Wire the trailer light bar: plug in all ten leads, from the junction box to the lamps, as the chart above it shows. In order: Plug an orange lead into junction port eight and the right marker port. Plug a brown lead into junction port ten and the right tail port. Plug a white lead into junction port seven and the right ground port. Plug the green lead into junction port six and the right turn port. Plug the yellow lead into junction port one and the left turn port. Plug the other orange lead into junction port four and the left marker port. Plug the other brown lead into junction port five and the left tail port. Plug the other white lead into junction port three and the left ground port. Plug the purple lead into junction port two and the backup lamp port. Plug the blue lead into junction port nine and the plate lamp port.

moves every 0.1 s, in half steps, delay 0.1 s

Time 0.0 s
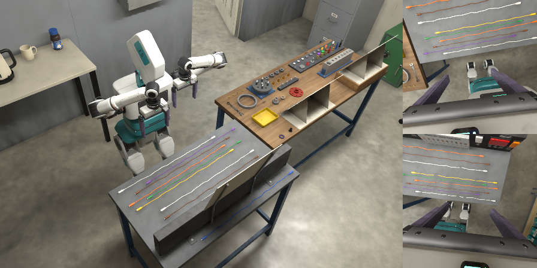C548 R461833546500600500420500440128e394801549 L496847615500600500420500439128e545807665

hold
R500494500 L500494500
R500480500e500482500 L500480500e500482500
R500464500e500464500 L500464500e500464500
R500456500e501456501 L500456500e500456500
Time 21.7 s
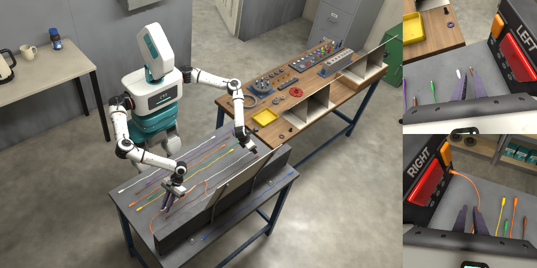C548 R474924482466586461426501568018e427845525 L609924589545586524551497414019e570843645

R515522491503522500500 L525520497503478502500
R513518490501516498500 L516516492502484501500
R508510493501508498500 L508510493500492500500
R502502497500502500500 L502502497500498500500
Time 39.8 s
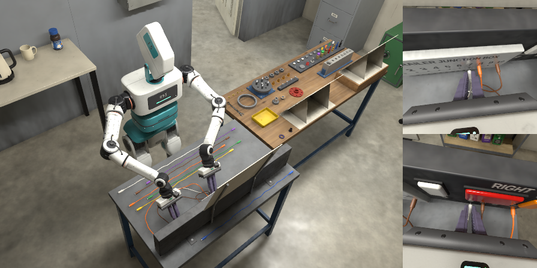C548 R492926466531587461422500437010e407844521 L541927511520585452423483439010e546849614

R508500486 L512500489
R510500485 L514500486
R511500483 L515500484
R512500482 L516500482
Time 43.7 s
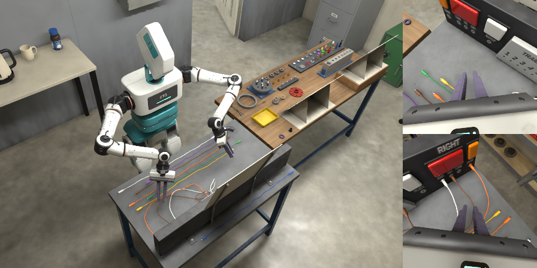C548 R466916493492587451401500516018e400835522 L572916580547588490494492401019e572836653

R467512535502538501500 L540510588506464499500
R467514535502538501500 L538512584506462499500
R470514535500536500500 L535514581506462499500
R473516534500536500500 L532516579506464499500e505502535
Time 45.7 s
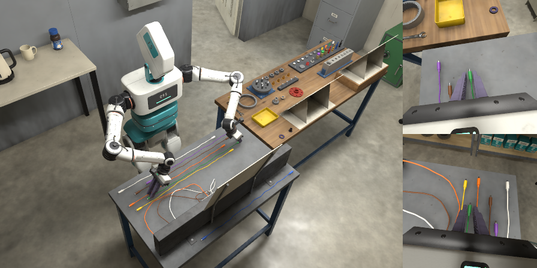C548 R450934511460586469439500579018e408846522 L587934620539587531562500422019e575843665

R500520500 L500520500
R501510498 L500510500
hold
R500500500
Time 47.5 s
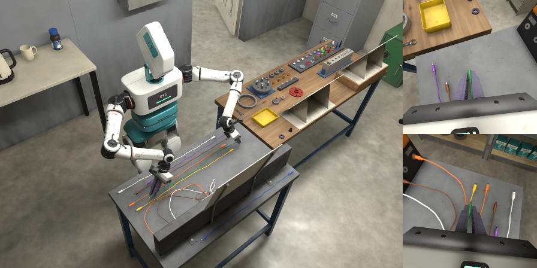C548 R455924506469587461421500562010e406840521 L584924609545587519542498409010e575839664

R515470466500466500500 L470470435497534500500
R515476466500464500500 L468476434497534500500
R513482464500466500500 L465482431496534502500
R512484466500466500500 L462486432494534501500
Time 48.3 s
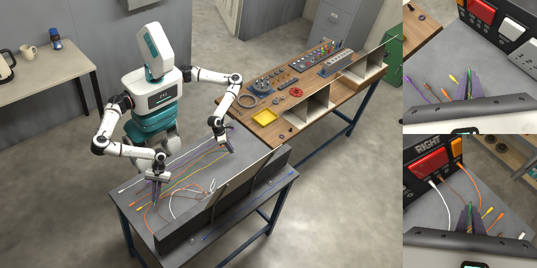C548 R461916491493587450401500513010e393836522 L568916579547588490490493401010e571836649

R509496463500466500500e469492506 L456498430494534501500
R507498465500464500500 L458498431496534502500
R510498465498464499500 L458500428496534502500
R511502463498466499500 L457502425496534499500
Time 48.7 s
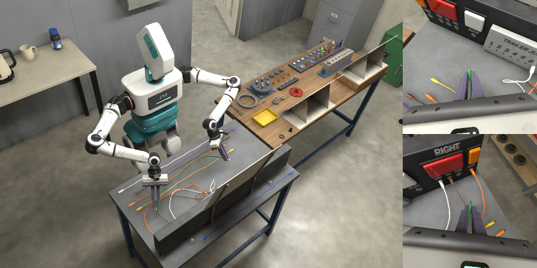C548 R463916482507586450401500486010e387835524 L559916563541588475465490407010e568835641

R511506460500466500500 L457502422496536499500
R512506459502466501500 L457504422496534502500
R516508457500466500500 L459508419496534502500
R519510454498466499500 L462512416494534501500
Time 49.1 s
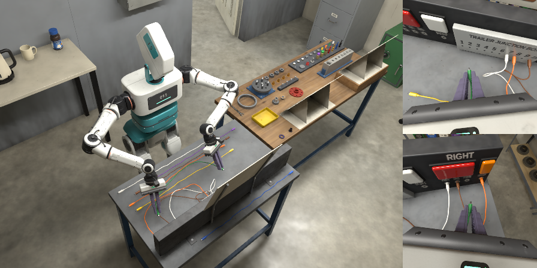C548 R466917473519587454408500461010e384836524 L550917545533587463442488420010e563837633

R521516448498466499500 L467516410494532501500
R526520444500470500500 L474522410496530499500
R528526448500476500500 L485526419497524500500
R529528454498482499500 L496528431497516500500
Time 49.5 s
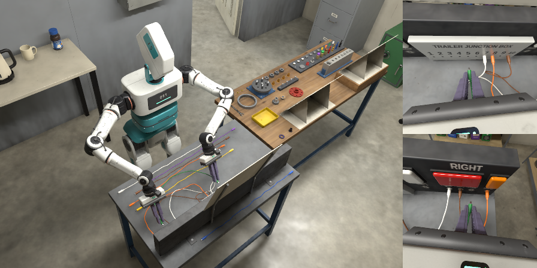C548 R471922462529587460419500441010e389839523 L544922526524586455426487435010e556843623

R525528461497490500500 L507526447497510500500
R521522471 L512522466
R513512487 L511514483
hold
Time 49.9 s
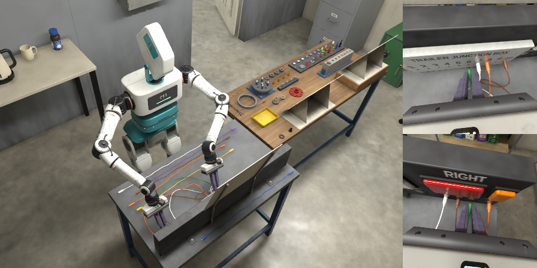C548 R476927455531587461422500438010e396843522 L545927518521586453423486438010e551847618

hold
R498500499
hold
hold
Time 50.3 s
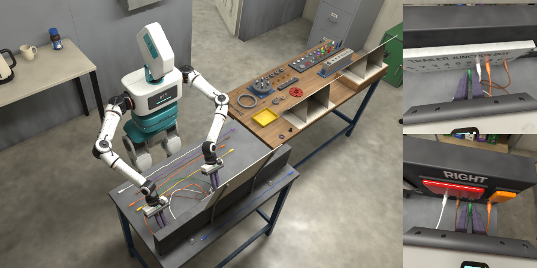C548 R476927455531586460422500438010e396843522 L545927518522586453423486438010e551847618

hold
R501500498 L502500497
R504500495 L506500492
R506502492 L507502491
R507502491 L509500489
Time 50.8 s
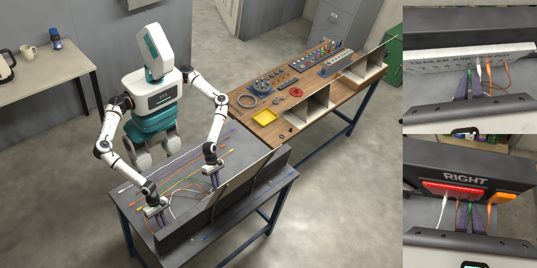C548 R476927454531587460422500438010e398843522 L547927516522586454423486438010e551848618

R510500490500498500500 L508500486
R512498489 L511500486498500499500
R511498486 L512500484
R515498484 L514500483
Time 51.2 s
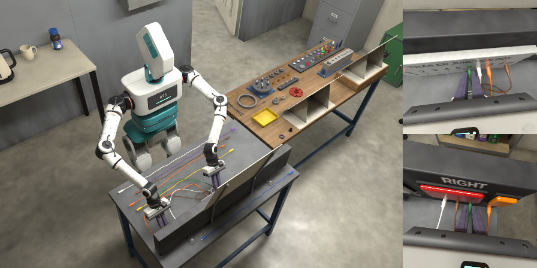C548 R477927453530587462422500437010e400844521 L547927515521586454423486438010e549849616

R516500482 L515498481
R515500484 L514498483
R513500487 L512498484
hold
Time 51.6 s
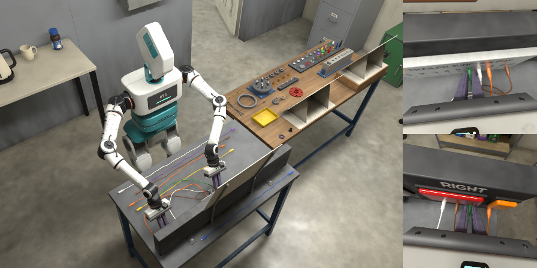C548 R478927452530588462422499437010e403845521 L548927514521587455423486438010e548849615

hold
R505500494 L505498494
R499500502 L499498502
R498500503 L498498503
R498500503501500498514 L498498503500500500514
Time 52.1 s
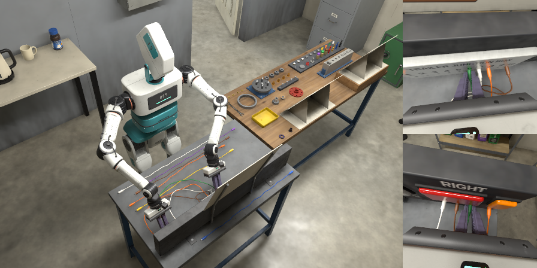C548 R478927452531587461422500437010e400844521 L548927514522586453423486438010e549848617

R499498502501500498508 L499498502500500500509
R500500500500500500500 L500498500
R501500498
hold
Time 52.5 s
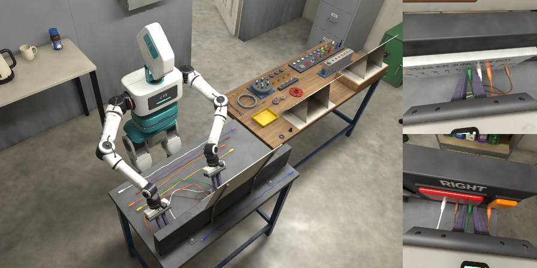C548 R478927452531587461422500437018e400845521 L548927514522585453423486438019e549848617

R500500500
hold
hold
hold
R491480511500504500500e484478500 L499482517502498501500
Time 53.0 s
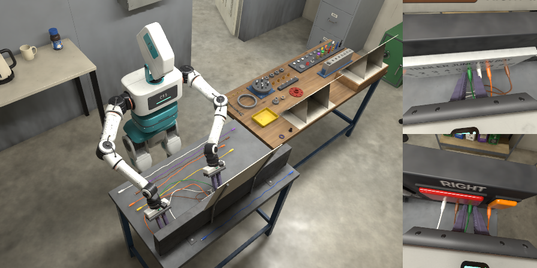C548 R478927452531587461422500437018e400845521 L548927514522585453423486438019e549848617

R479462524500508500500 L499462537502492501500
R467454535500516500500 L506456561501484498500
R459462542500526500500 L515464578503474500500
R459472542500532500500 L524472585504468501500
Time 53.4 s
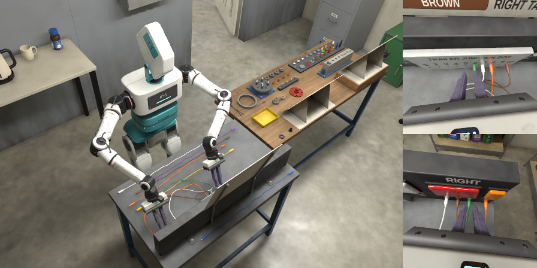C548 R471918459526586457415500448018e391837522 L549918527527586457431486429019e557841624

R460482540502536501500 L528482586506464499500
R461490536502536501500 L529492582506462499500
R464494533500536500500 L532496579506462499500
R465498531500536500500 L532500579506464499500
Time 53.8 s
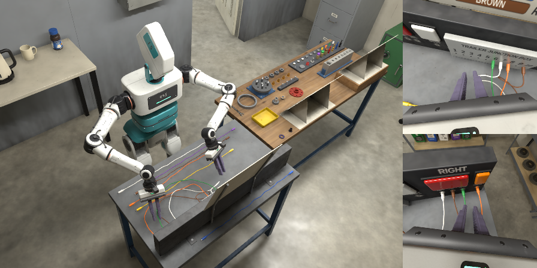C548 R463915467514586452404500473018e386835524 L556915545538587468453489413019e562836631

R466500529500536500500 L529502576504464501500
R466502529502536501500 L530502575504462501500
R469502529502536501500e508492499 L531504573506462499500e509488517
R469504529500536500500e511492499 L530506572506464499500e509492517
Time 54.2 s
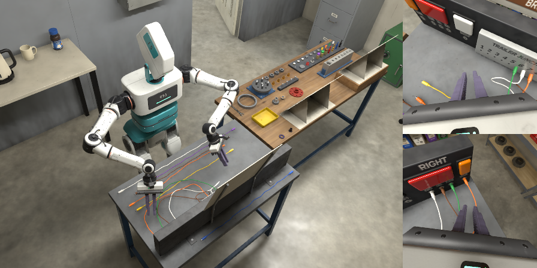C548 R455915474500586450400500500018e386834524 L562916562545588482479491403019e566835637

R468506531500538500500 L527506570506464499500
R469508529502538501500 L527508570506464499500
R471510530502536501500 L526510567506464499500
R472510529500536500500 L525510565504464501500
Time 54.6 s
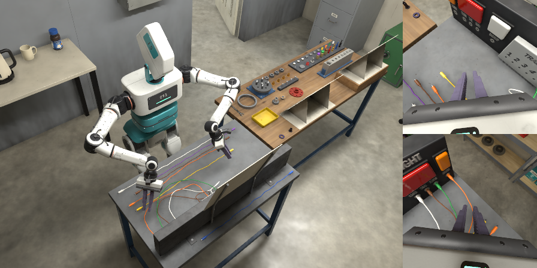C548 R448917480486586452404500528018e388834523 L568917577548588498506494400019e568835642

R470512528500536500500 L521512563504464501500
R472514529502536501500 L518514561506464499500
R473516527502536501500 L517516559506462499500
R474520526500534500500 L515518552504464498500
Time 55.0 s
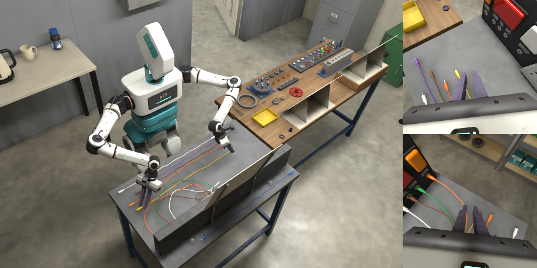C548 R442920487473587458416500554018e390836523 L572920591546588514534498406019e570837646

R479522524500534500500 L511520547504466498500
R482522519500532500500 L506522538504468501500
R485524516500528500500 L503524528503472500500
R490522513500522500500 L501520518503478500500
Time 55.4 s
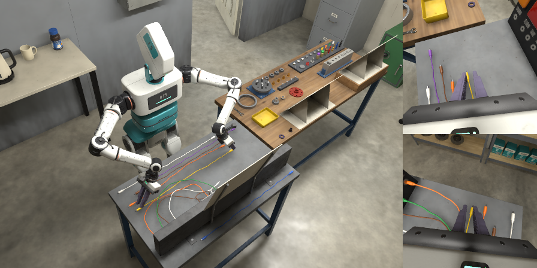C548 R438925491464586465431500572018e393839522 L574925599541587527556499417019e571841647

R494518508500516500500 L497516510503484500500
R498508503500508500500 L498510503
L499504502500498500500
R500500500
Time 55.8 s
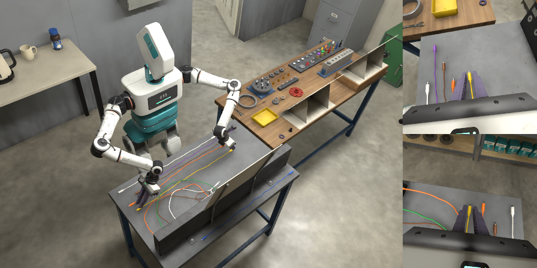C548 R437927492461586468437500578018e394840522 L573927601539586531562500422019e570843646

hold
R500504500 L500502500
R497514500502502501500 L499512502
R497526500 L498526503500498500500
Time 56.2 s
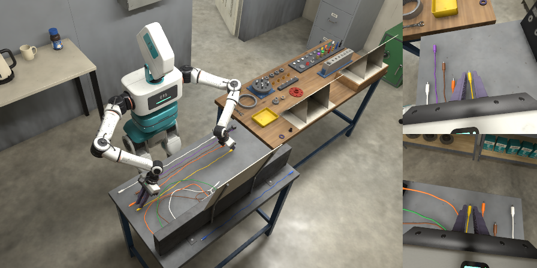C548 R437929492461586469437500578018e395841522 L573928601539586531562500422019e570843646

R500532500501502498500 L497532500
R500532500 L497532500497498500500
R500526500500500500500 L499526502
R500518500 L502518501500500500500
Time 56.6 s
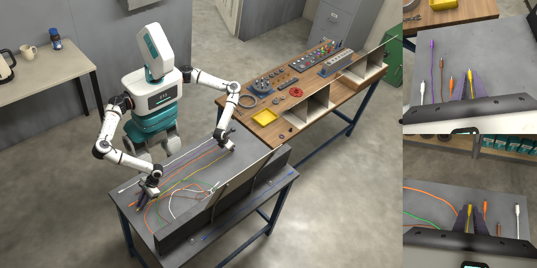C548 R437935492461587469438499579018e396844522 L573935601539587531563500423019e570847646

R500510500 L500510500
hold
hold
R500500500500500500481 L500500500500500500481
hold
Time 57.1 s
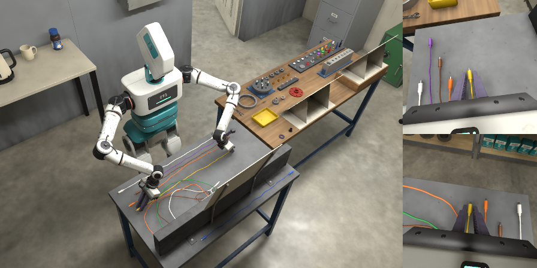C548 R437936492460587469438500579018e397844522 L573936601539587531563500422019e569847645

hold
hold
hold
hold
R511480499500492497500 L503480492500508500500
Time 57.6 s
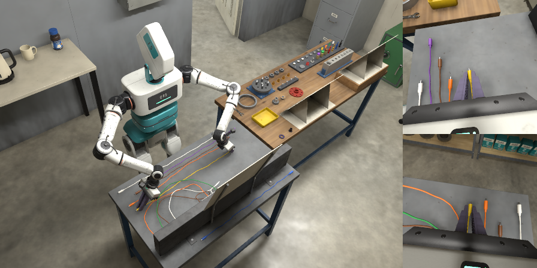C548 R437936492460587469438499579010e397844522 L573936601539587531563500423010e569847645

R526460500499482494500e490474500 L506458487500518500500
R541450507499476492500e493470502 L512448484500524500500
R557452515499472492500 L521450483503530500500
R572458522499468492500 L525456484503532500500
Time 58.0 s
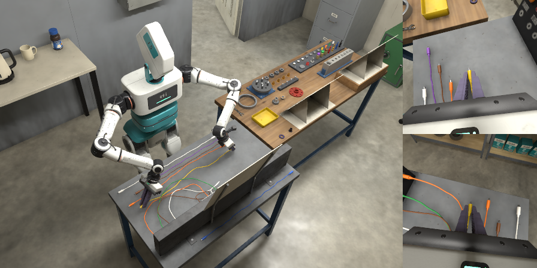C548 R446927494471588463425504567010e395839522 L576926598544587525548501412010e571841647

R581464526499466492500 L528462484501534498500
R586470533500468490500 L531470486501534498500
R591478537499468489500 L534476489503534500500
R594484539499466489500 L536482490503534500500
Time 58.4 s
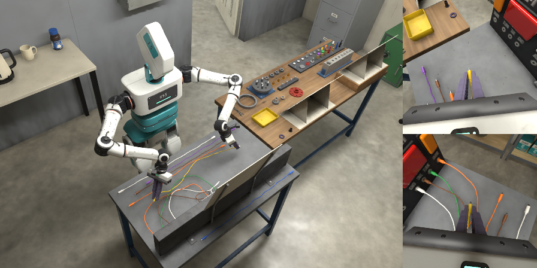C548 R465920501488589457412510546010e402836521 L583919595549586514524502403010e572836653

R596486543499466489500e543490501 L536486487501534498500
R598490544500466490500e549490503 L534488489500534500500
R598492544500466490500 L535490492502534501500
R596494546499468489500 L536494493501532498500
